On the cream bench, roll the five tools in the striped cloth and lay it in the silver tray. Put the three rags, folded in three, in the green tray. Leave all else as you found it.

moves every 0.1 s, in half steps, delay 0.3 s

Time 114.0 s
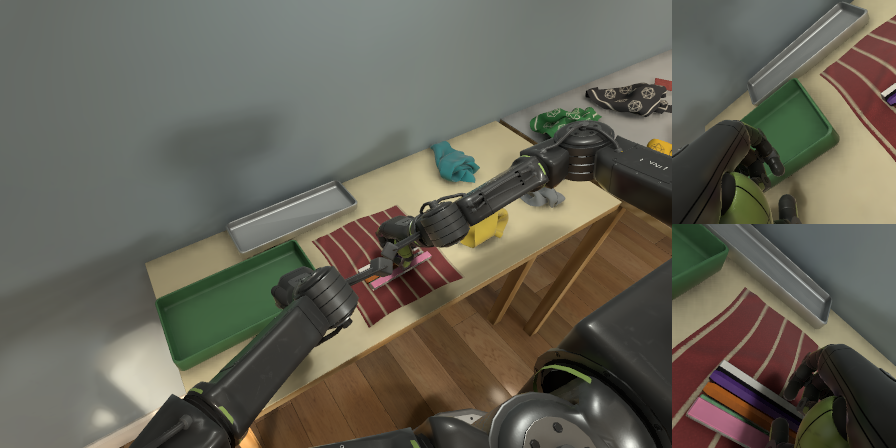C548 R531679385500600500446500584010t518529607i518564607m507544574r490541566l479539559e613615397 L490661342501600499551499414010t517471607i518435608m506457574r490460566l479461559e466596255

R534464500
R546470502e536478513
R558472503e550476516
R570476505
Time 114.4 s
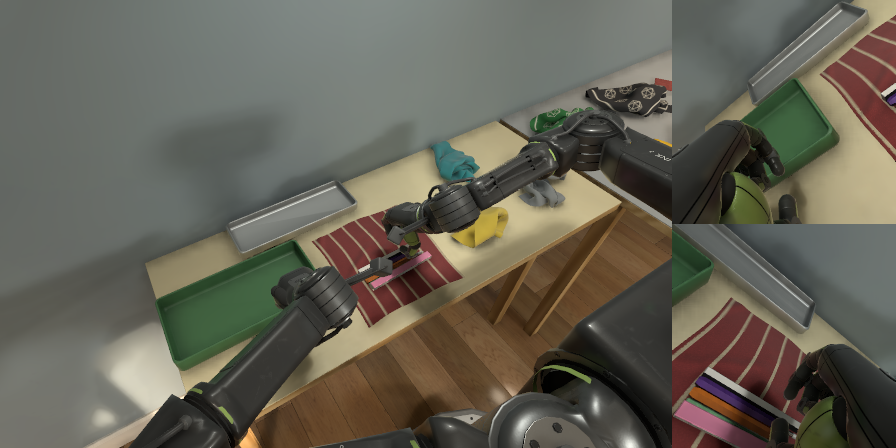C548 R533670385500600500448500585010t518529607i518564607m507544574r490541566l479539559e616611399 L489661342501600499551499414010t517471607i518435608m506457574r490460566l479461559e466596255

R578480506
R580486504
R574492504
R562496503e559492500
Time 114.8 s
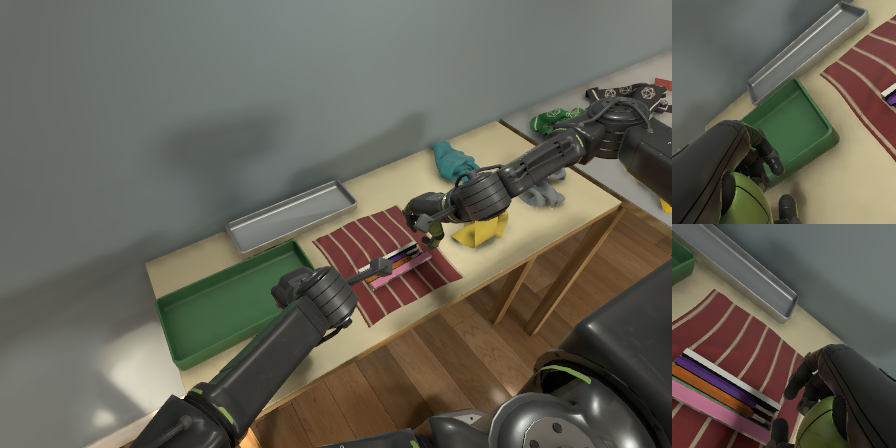C548 R544663386500600500449500586009t518529607i518564607m507544574r490541566l479539559e627607402 L489661342501600499551499414010t517471607i518435608m506457574r490460566l479461559e466596255

R547496502e545492497
R531496501e532492499
L502498501e499496502
hold
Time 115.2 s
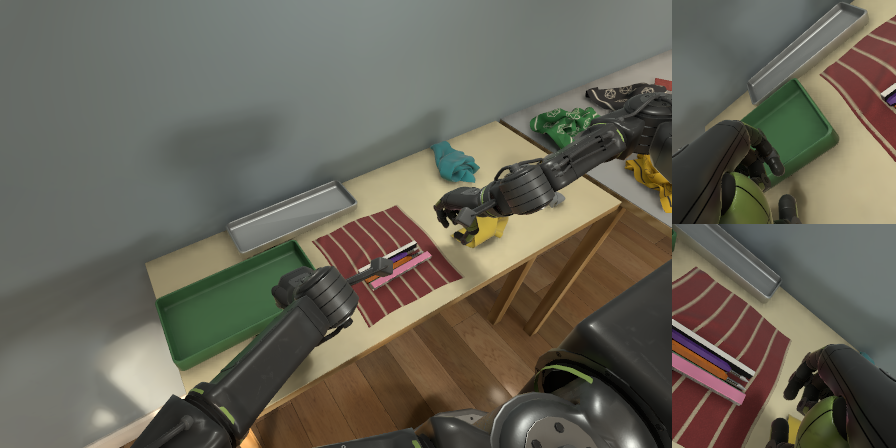C548 R560661387500600500449500586009t518529607i518564607m507544574r490541566l479539559e642605403 L490661342501600500551499414010t517471607i518435608m506457574r490460566l479461559e466596254

hold
hold
hold
Ri500500501
